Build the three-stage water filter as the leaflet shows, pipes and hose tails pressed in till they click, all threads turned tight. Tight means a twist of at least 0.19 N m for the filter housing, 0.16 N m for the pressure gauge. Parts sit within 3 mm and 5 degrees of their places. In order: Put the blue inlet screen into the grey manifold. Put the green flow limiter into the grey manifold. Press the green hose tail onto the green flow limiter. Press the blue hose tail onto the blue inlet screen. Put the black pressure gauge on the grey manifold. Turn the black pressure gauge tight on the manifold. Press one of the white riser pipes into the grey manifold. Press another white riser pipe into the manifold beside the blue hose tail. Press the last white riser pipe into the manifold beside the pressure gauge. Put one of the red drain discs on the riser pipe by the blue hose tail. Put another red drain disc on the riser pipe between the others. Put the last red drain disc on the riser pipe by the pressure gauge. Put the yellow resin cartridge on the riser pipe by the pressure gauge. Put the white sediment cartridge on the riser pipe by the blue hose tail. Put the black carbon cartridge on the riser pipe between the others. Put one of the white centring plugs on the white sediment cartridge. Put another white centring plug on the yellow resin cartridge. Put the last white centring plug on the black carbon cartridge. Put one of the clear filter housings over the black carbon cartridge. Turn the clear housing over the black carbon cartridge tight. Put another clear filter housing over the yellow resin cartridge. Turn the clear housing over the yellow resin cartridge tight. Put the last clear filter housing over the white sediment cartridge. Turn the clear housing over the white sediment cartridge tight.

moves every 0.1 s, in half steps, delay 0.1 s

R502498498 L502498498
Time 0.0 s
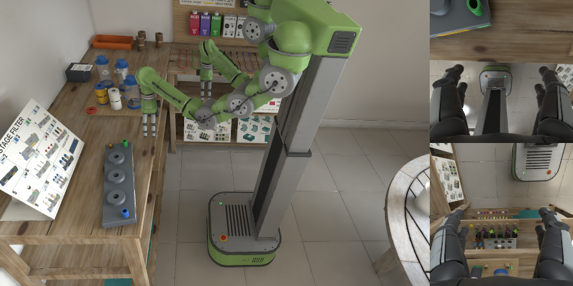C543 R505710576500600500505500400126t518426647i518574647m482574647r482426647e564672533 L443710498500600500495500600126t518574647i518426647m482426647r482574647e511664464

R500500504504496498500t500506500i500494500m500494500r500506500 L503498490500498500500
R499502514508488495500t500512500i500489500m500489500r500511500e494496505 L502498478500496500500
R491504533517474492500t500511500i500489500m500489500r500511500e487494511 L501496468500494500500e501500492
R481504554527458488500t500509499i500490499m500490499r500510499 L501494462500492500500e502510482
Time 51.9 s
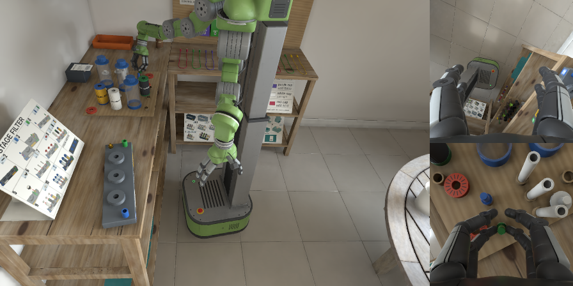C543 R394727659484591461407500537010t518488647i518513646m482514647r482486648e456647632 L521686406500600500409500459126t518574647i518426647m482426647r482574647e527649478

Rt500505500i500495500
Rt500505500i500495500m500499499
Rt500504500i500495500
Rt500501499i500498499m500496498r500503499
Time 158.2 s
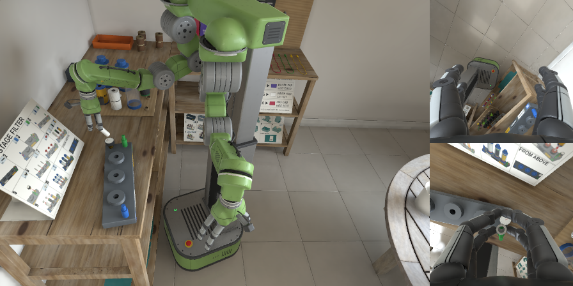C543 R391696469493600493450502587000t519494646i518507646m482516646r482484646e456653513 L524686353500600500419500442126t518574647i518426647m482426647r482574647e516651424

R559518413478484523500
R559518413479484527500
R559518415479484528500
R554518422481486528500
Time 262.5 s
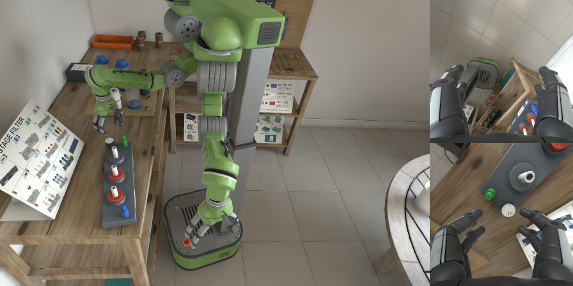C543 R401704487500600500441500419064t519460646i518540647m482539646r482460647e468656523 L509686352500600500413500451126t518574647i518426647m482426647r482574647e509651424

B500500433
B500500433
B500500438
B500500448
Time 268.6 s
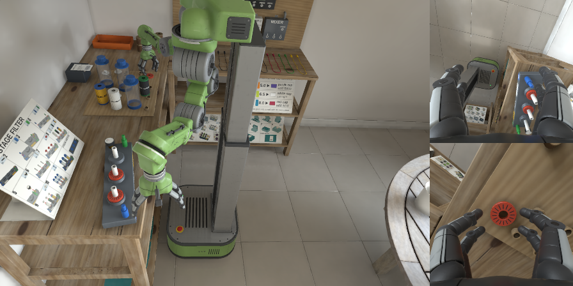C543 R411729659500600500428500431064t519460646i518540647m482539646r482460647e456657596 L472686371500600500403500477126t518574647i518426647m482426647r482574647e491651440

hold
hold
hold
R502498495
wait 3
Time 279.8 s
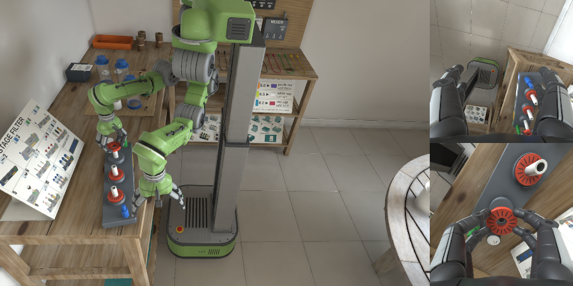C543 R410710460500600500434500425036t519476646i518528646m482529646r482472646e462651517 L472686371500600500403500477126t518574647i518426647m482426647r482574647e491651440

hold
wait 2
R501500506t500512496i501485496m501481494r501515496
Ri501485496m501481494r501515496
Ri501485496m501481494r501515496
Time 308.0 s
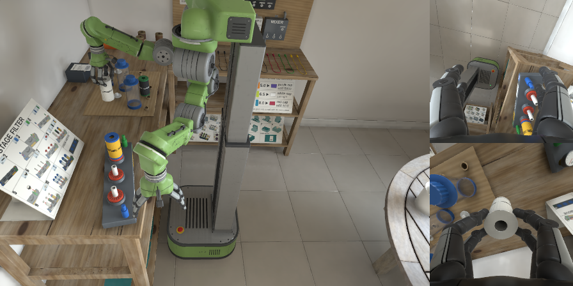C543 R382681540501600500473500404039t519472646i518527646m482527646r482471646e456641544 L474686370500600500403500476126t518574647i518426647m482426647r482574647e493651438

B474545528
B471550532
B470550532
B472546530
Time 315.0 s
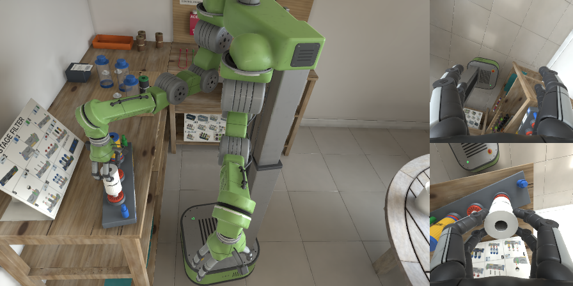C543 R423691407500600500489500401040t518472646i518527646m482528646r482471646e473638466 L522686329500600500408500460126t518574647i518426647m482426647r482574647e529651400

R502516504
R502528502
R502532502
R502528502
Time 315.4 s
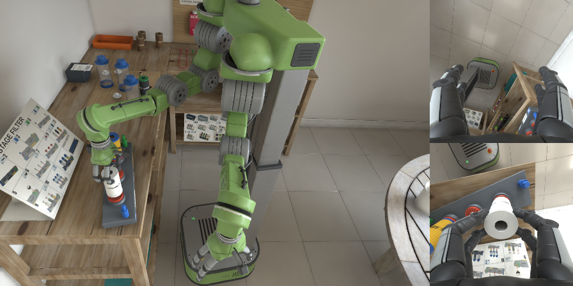C543 R423697407500600500489500401040t518472646i518527646m482528646r482471646e473641466 L522686329500600500408500460126t518574647i518426647m482426647r482574647e529651401

R502520502
R502512502
R502508504
hold
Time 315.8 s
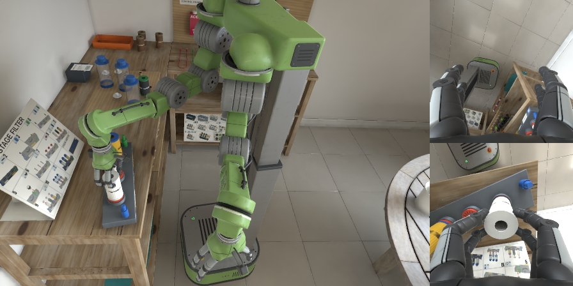C543 R423701407500600500489500401040t518472646i518527646m482528646r482471646e474643466 L522686329500600500408500460126t518574647i518426647m482426647r482574647e529651401

hold
hold
R502500502t500506499i500491498m500492499r500510498
Rt500499500i500499500m500499500r500501500
Ri500501500m500501500r500499500
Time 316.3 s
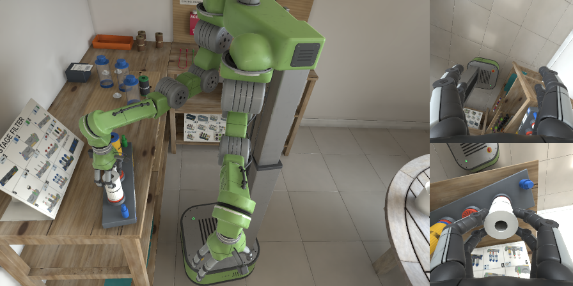C543 R423701407500600500489500401040t518472646i518527646m482528646r482471646e474643466 L522686329500600500408500460126t518574647i518426647m482426647r482574647e529651400

Rt500498500i500501500m500501500r500498500
Rt500498500i500502500m500502500r500498500
Rt500497500i500502500m500502500r500498500
Rt500495500i500506500m500506500r500495500
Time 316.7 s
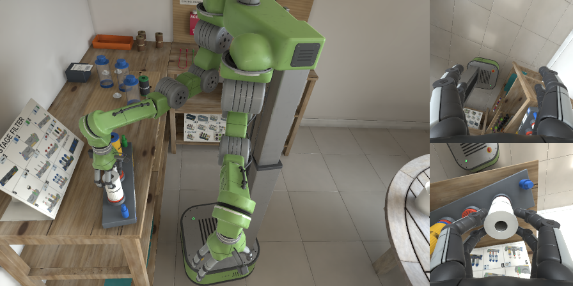C543 R423701407500600500489500401045t519469646i518530646m482530646r482468646e474643466 L522686329500600500408500460126t518574647i518426647m482426647r482574647e529651400

Rr500496500
hold
hold
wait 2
R500486502
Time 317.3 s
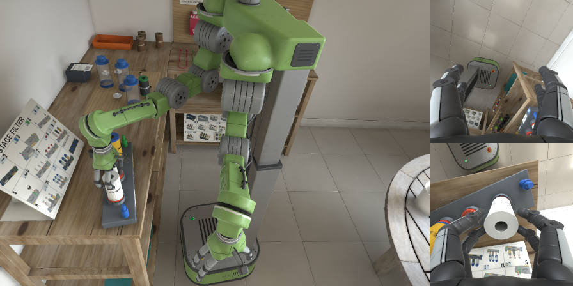C543 R423701407500600500489500401055t519465646i518535646m482536646r482464646e474643466 L522686329500600500408500460126t518574647i518426647m482426647r482574647e529651400

R500472504t500497500i500504500m500503500r500497500
R498462512500502500500t500494500i500506500m500505500r500495500
R495460524
R485466550500504498500e497496524
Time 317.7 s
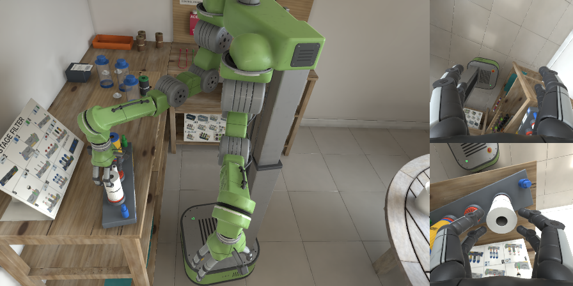C543 R422695409500600500488500401063t519461646i518539646m482539646r482461646e473640467 L522686329500600500408500460126t518574647i518426647m482426647r482574647e529651400

R474476577500506498500r500498500
R469486593502506498500
R467490599502506500500
R467494601502508500500
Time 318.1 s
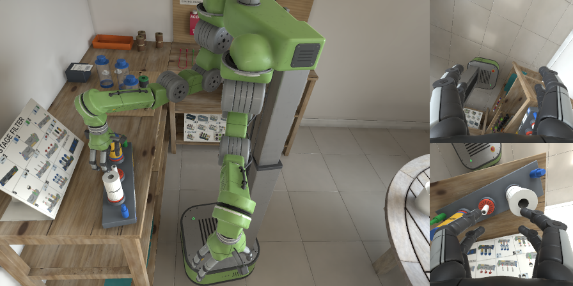C543 R416690425501600500484500401066t519459646i518541646m482540646r482459646e473641477 L522686329500600500408500460126t518574647i518426647m482426647r482574647e529651400

R469496603502508498500
R471498603502506498500
R471498603504506500500
R471500603502506500500
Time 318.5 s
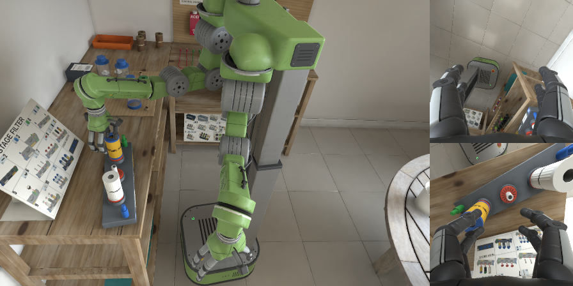C543 R410690444501600500480500402066t519459646i518541646m482540646r482459646e473642485 L522686329500600500408500460126t518574647i518426647m482426647r482574647e529651400

R473500605502506500500e495512538
R477502605502504500500e495514536
R479502605502504500500e497510534
R483500605502506500500e495506534
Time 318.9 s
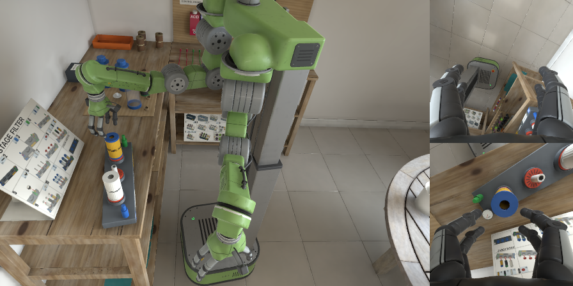C543 R403690469501600501475501403066t519459646i518541646m482540646r482459646e473644495 L522686329500600500408500460126t518574647i518426647m482426647r482574647e529651400

R485498604
R489498606502504498500
R493498606
R495494606502502500500
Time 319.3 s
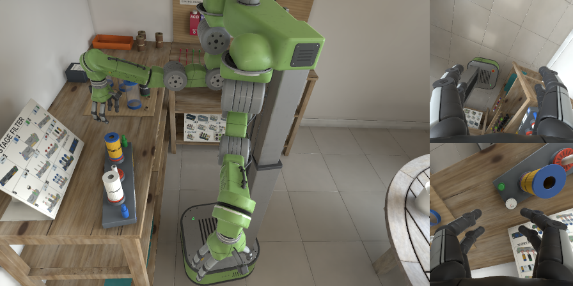C543 R399690489502600501472502404066t519459646i518541646m482540646r482459646e472645501 L522686329500600500408500460126t518574647i518426647m482426647r482574647e529651400

R499492606502502500500
R505490604502502498500
R509488604
R513486604500502498500
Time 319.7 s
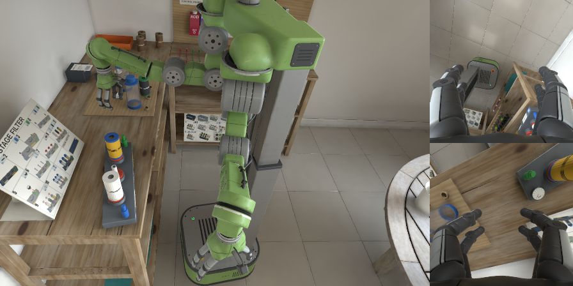C543 R399688515504600501471503404066t519459646i518541646m482540646r482459646e471644511 L522686329500600500408500460126t518574647i518426647m482426647r482574647e529651400

R517484604e495498536
R519484604e495500536
R521484603502500498500
R523484601
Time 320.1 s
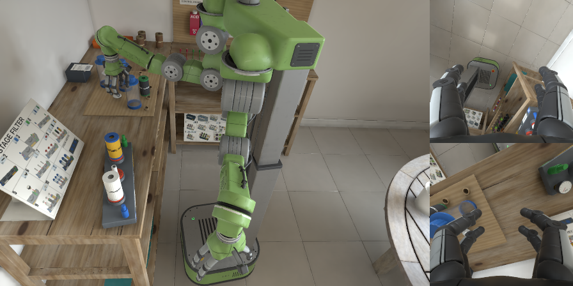C543 R401686535504600501470502405066t519459646i518541646m482540646r482459646e471643517 L522686329500600500408500460126t518574647i518426647m482426647r482574647e529651400

R523486601500498500500e497486540
R523488601e497482542
R523492603
R523496603
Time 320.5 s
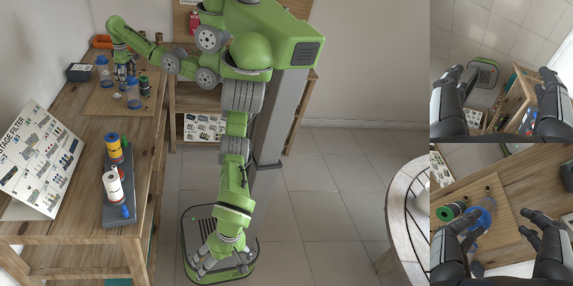C543 R406683558505600500471501404066t519459646i518541646m482540646r482459646e470640526 L522686329500600500408500460126t518574647i518426647m482426647r482574647e529651400

R521498601502500502500
R519504602500500504500
R519512602500500506500e495496552
R517524600
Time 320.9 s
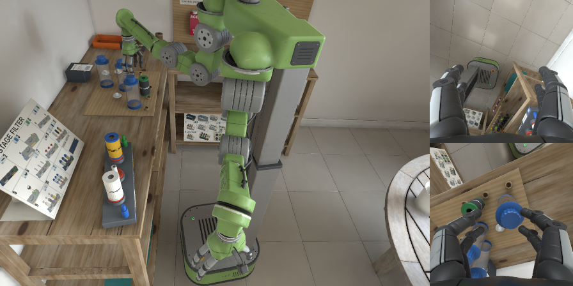C543 R410683581505600499471501404066t519459646i518541646m482540646r482459646e468639538 L522686329500600500408500460126t518574647i518426647m482426647r482574647e529651400

R517538594502500504500
R512552576502500506500
R510560556
R507558534504500504500
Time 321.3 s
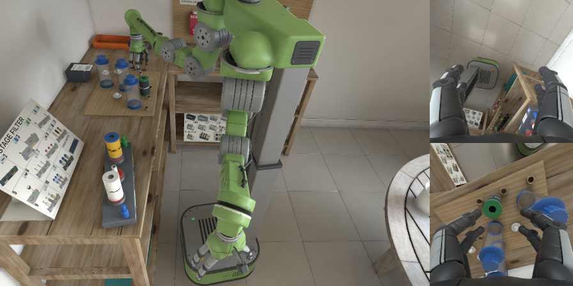C543 R413693603502600498471499404066t519459646i518541646m482540646r482459646e466641551 L522686330500600500408500460126t518574647i518426647m482426647r482574647e529651400

R504550514
R500534502
R500520498
R502508498
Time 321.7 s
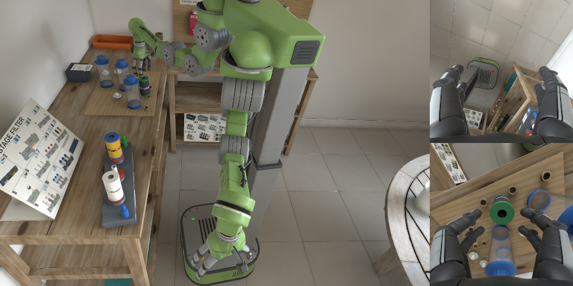C543 R413702606501600499471499404066t519459646i518541646m482540646r482459646e466645551 L522686329500600500408500460126t518574647i518426647m482426647r482574647e529651400

R502504498
hold
hold
R502498498
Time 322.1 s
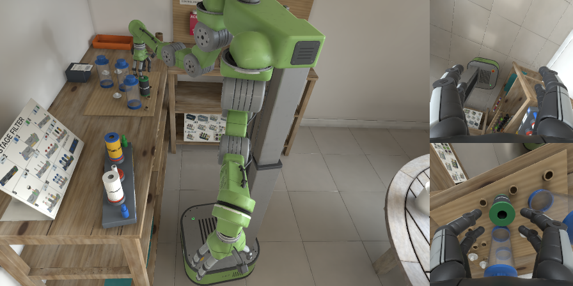C543 R413704606500600500471500404066t519459646i518541646m482540646r482459646e467646551 L522686329500600500408500460126t518574647i518426647m482426647r482574647e529651400

hold
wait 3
R504498496
hold
hold
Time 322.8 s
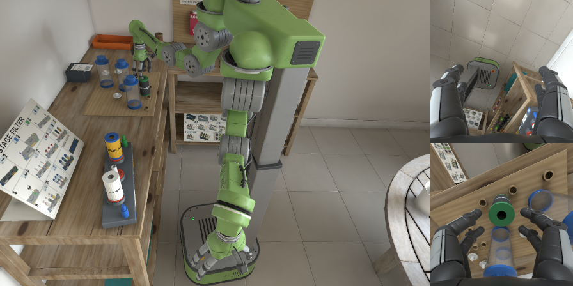C543 R413704606500600500471500404066t519459646i518541646m482540646r482459646e467646551 L522686329500600500408500460126t518574647i518426647m482426647r482574647e529651400

R502496498
hold
R502500498
R504512498
R504524498
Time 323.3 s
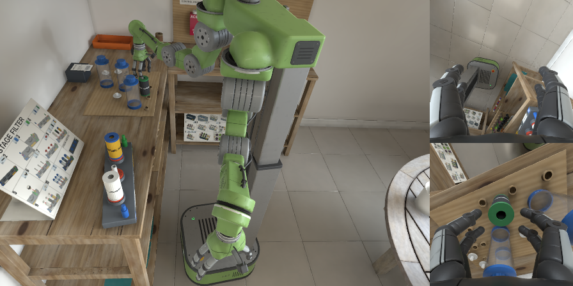C543 R413704606500600500471500404066t519459646i518541646m482540646r482459646e467646551 L522686329500600500408500460126t518574647i518426647m482426647r482574647e529651400

R502534500
R502536500t500502500i500498500m500499500r500502500
R502528498t500504500i500494500m500494500r500506500
R502518498500500502500t500502500i500498500m500499500r500502500
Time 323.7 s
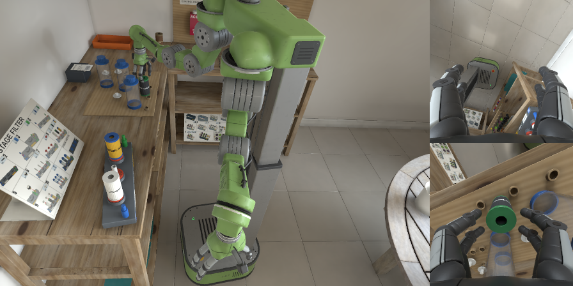C543 R413712606501600500471500404065t519460646i518540646m482540646r482460646e467649551 L522686329500600500408500460126t518574647i518426647m482426647r482574647e529651400

R504508498
hold
hold
Rt500502500i500497500m500497500r500503500
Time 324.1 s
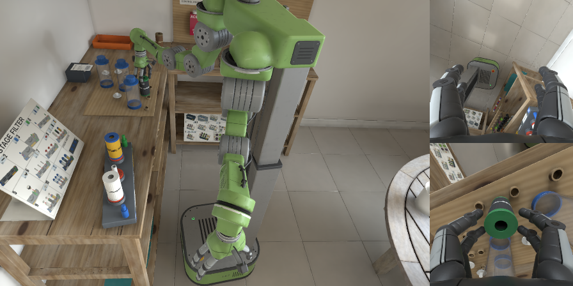C543 R413714606500600499471499404061t519461646i518538646m482539646r482462646e467650550 L522686329500600500408500460126t518574647i518426647m482426647r482574647e529651400

Rt500508500i500492500m500491500r500509500
Rt500512500i500488500m500488500r500512500
R502498500t500501500i500498500m500498500r500502500
Rt500505500i500492499m500492499r500508499
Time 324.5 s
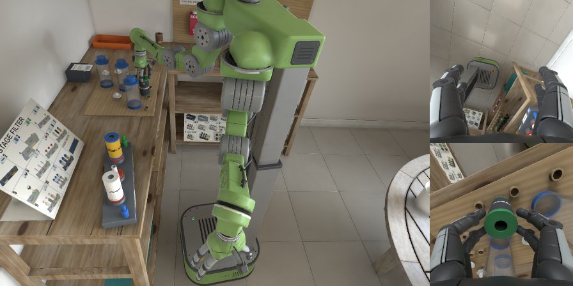C543 R413714606500600500471500404044t519470646i518530646m482530646r482470646e467650551 L522686329500600500408500460126t518574647i518426647m482426647r482574647e529651400

Rt500509498i500486497m500486496r500515496
Rt500515496i500479494m500479494r500521494
Rt500512497i500481495
Rm500482495
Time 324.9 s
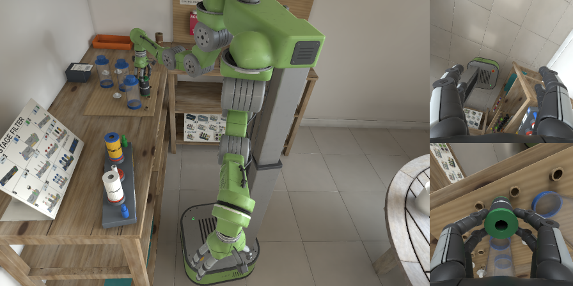C543 R413714606500600500471500404040t519472646i518528646m482528646r482472646e467650551 L522686329500600500408500460126t518574647i518426647m482426647r482574647e529651400

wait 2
R502484498
R498466496
R484444492
R468428483
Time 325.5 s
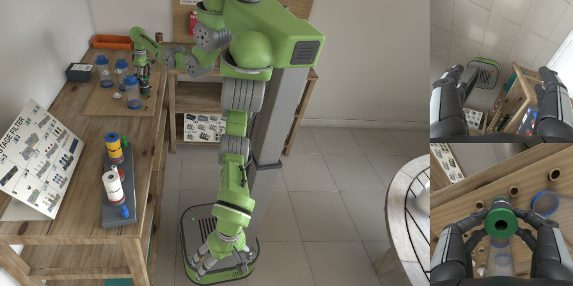C543 R413711606500600500471500404040t519472646i518528646m482528646r482472646e467649550 L522686330500600500408500460126t518574647i518426647m482426647r482574647e529651400

R447422473500498500500
R435428462
R427436454
R424442446
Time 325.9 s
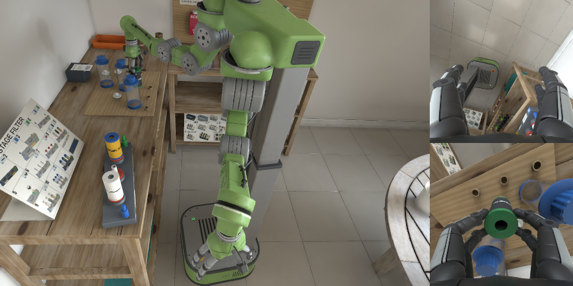C543 R402696600500600500472500404040t519472646i518528646m482527646r482472646e460639550 L522686329500600500408500460126t518574647i518426647m482426647r482574647e529651400

R428448438
R434454432
R444458422
R454462413e475488461
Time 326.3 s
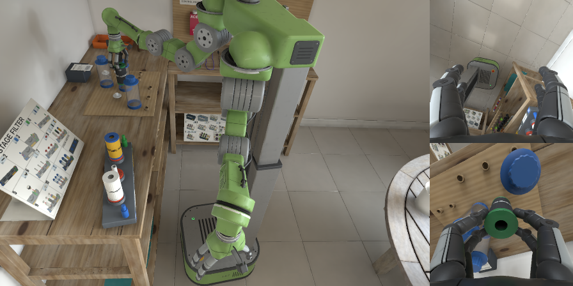C543 R386685587500600500472500404040t519472646i518528646m482527646r482472646e450630545 L522686329500600500408500460126t518574647i518426647m482426647r482574647e529651400

R465468403500502502500
R477472399
R489476394498502500500
R499480394498504500500
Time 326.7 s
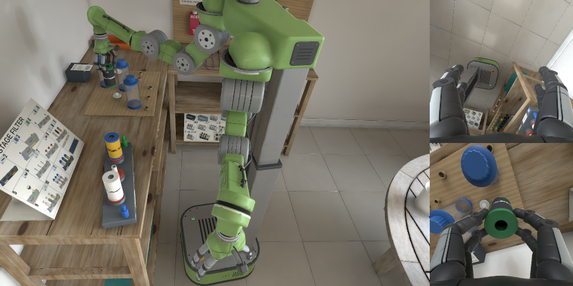C543 R377678564499600500471500404040t519472646i518528646m482527646r482472646e448628532 L522686329500600500408500460126t518574647i518426647m482426647r482574647e529651400

R507484394
R513486394498502498500
R515488394498502498500
R519488393e521506451
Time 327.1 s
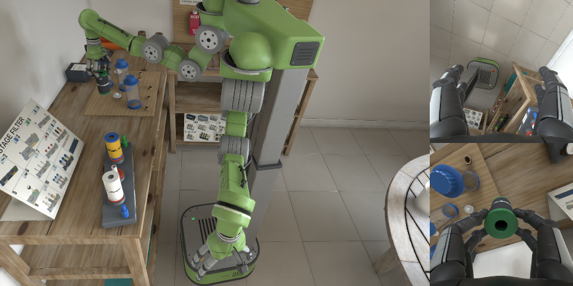C543 R378675543499600500469500405040t519472646i518528646m482527646r482472646e451628523 L522686329500600500408500460126t518574647i518426647m482426647r482574647e529651400

R521488393e521512453
R523490395
R525490397
R527490395
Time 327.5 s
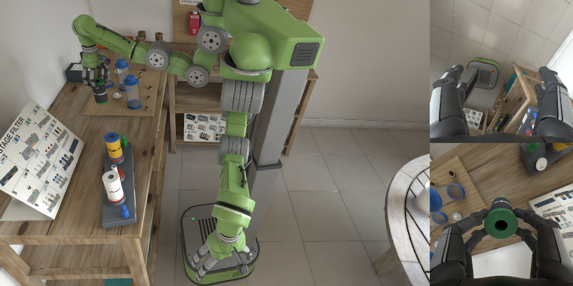C543 R382673517499600500469500405040t519472646i518528646m482527646r482472646e458630510 L522686329500600500408500460126t518574647i518426647m482426647r482574647e529651400

R529488395498496498500e519504457
R531488397500494498500
R533490399500494498500e517504462
R535488401498492500500e517502464
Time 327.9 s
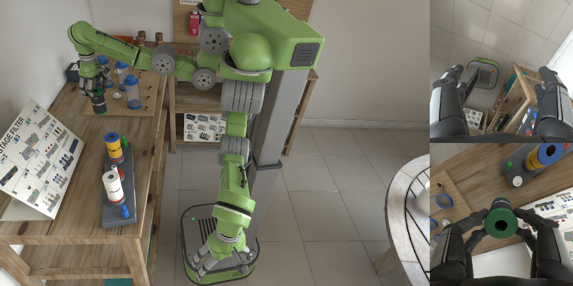C543 R388671497499600500471500404040t519472646i518528646m482527646r482472646e462630503 L522686329500600500408500460126t518574647i518426647m482426647r482574647e529651400

R537488401498490500500e517504464
R541488403498490498500e517500464
R543488403498490498500e517492466
R545488403500488498500
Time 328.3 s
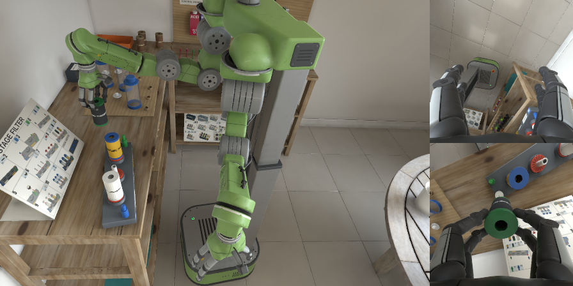C543 R397668472499600500478500403040t519472646i518528646m482527646r482472646e468630493 L522686329500600500408500460126t518574647i518426647m482426647r482574647e529651400

R545492405500486498500
R545498405498486500500
R547508407498486500500
R546520413498486500500
